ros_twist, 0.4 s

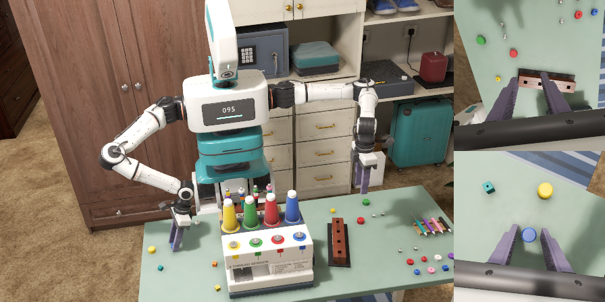R 339 -286 20, 9 -33 -94, -97 -25 -1, 45. L 400 448 233, 0 0 -100, 100 -1 0, 45. Base. Camera 1663 -105 1270, -84 5 -54, 11 99 -9

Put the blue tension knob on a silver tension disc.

right_twist: {linear: {x: 0.000, y: 0.000, z: 0.000}, angular: {x: 0.00, y: 0.00, z: 0.00}}
right_gripper: {position: 0.020}
left_twist: {linear: {x: 0.000, y: 0.000, z: 0.000}, angular: {x: 0.00, y: 0.00, z: 0.00}}
left_gripper: {position: 0.045}
cmd_vel: {linear: {x: 0.000, y: 0.000}, angular: {z: 0.000}}
